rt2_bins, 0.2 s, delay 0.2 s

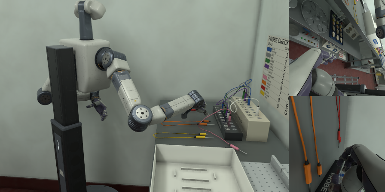R 496 -505 53, 70 -30 -65, 40 92 0, 11, tips 17 29 107, 18 66 108, 6 43 75, -10 40 66, -21 39 60. L 98 27 15, -83 -56 -4, -51 73 46, 96, tips 15 12 123, 21 -106 124, 4 -106 125, -13 -107 122, -28 -104 102. Base. Camera -656 -1246 591, 64 70 -31, 74 -67 1

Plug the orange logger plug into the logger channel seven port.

0 128 128 128 128 128 128 225 128 128 128 128 128 128 128 128 128 128 128 128 128 128 128 128 128 128 128 128 128 0 128 128 128 128 128 128 128 128 128 128 128 128 128 128 128 128 128 128
